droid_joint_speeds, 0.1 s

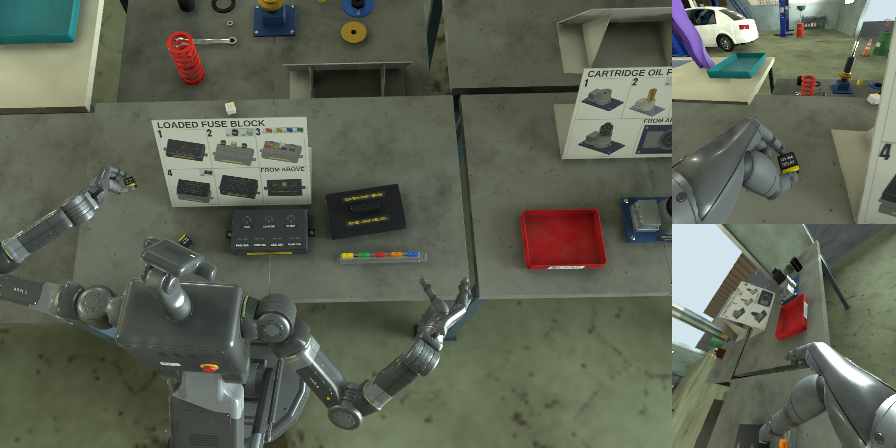R joints 144 147 -73 115 -94 76 -100, 174 -648 188, 95 20 -24, 12 -95 -30, 96, tips 15 -12 123, 21 106 124, 4 106 125, -13 107 122, -28 104 102. L joints 97 85 -81 137 58 -61 100, 451 264 78, 26 -49 -83, -88 -47 0, 13, tips 15 -26 124, 15 -62 125, 7 -45 62, -10 -43 56, -22 -42 51. Torso joints 192. Base. Camera -257 -425 1783, 34 4 -94, 7 -100 -2

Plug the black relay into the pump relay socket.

[0.00, 0.00, 0.00, 0.00, 0.00, 0.00, 0.00, 0.00, 0.000, 0.000, 0.000, 0.000, 0.000, 0.000, 0.000, 0.000, 0.000, 0.000, 0.000, 0.000, 0.000, 0.000, 0.000, 0.09, 0.25, 0.16, 0.06, 0.85, 0.34, -0.99, 1.00, 0.000, 0.000, 0.000, 0.000, 0.000, 0.000, 0.000, 0.000, 0.000, 0.000, 0.000, 0.000, 0.000, 0.000, 0.000, 0.000, 0.000, 0.000, 0.00]
